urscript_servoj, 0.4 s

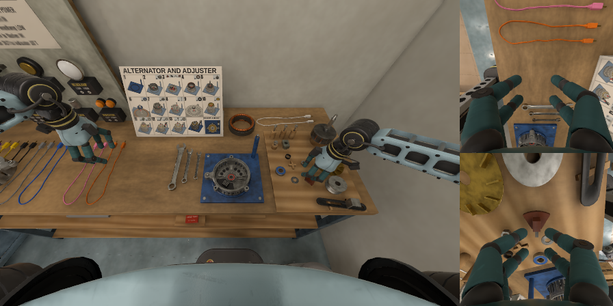R joints 92 76 -111 115 -93 64 60, 416 -297 53, 6 16 -99, -93 38 0, 25, tips 19 -21 131, 19 21 131, -19 21 131, -19 -21 131. L joints 107 83 -108 106 -88 89 23, 425 416 158, 0 0 -100, 100 1 0, 44, tips 19 30 131, 19 -30 131, -19 -30 131, -19 30 131. Torso joints 739. Base. Head 0 54. Camera 126 0 577, 58 0 -81, 0 -100 0
servoj([1.5996, 1.3292, -1.9396, 2.0067, -1.6247, 1.1118, 1.0503]) # right
rq_move(197) # right
set_thumb([0.019, -0.021, 0.131]) # right
set_index([0.019, 0.021, 0.131]) # right
set_middle([-0.019, 0.021, 0.131]) # right
set_ring([-0.019, -0.021, 0.131]) # right
servoj([1.8693, 1.4470, -1.8796, 1.8418, -1.5398, 1.5466, 0.3975]) # left
rq_move(155) # left
set_thumb([0.019, 0.030, 0.131]) # left
set_index([0.019, -0.030, 0.131]) # left
set_middle([-0.019, -0.030, 0.131]) # left
set_ring([-0.019, 0.030, 0.131]) # left
set_torso([0.739])
set_base([0.000, 0.000, 0.0000])
set_head([0.0015, 0.9498])

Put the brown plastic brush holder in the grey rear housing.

servoj([1.5507, 1.3139, -1.9576, 1.9815, -1.6546, 1.0422, 1.0549]) # right
set_base([0.000, 0.000, -0.0001])
set_head([-0.0001, 0.9497])
